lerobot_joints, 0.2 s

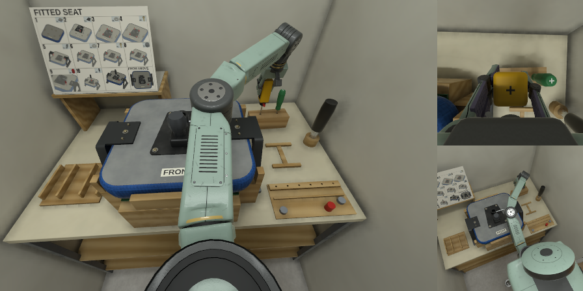R joints -3 102 89 51 100 82 131, 942 -260 927, 42 0 -91, 1 -100 1, 41. Torso joints 600. Base. Head -4 47. Camera 236 -6 1329, 68 -5 -73, -7 -100 0
{"j1.pos": -3.3, "j2.pos": 101.8, "j3.pos": 88.5, "j4.pos": 51.4, "j5.pos": 99.9, "j6.pos": 82.0, "j7.pos": 130.5, "grip.pos": 34, "t1.pos": 599.6, "forward.pos": 0.0, "left.pos": 0.0, "turn_left.pos": 0.0, "pan.pos": -4.0, "tilt.pos": 47.0}

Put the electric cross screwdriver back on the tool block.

{"j1.pos": -4.2, "j2.pos": 100.2, "j3.pos": 89.4, "j4.pos": 53.3, "j5.pos": 100.7, "j6.pos": 80.4, "j7.pos": 129.1, "grip.pos": 27, "t1.pos": 599.7, "forward.pos": 0.0, "left.pos": 0.0, "turn_left.pos": 0.0, "pan.pos": -4.0, "tilt.pos": 47.0}
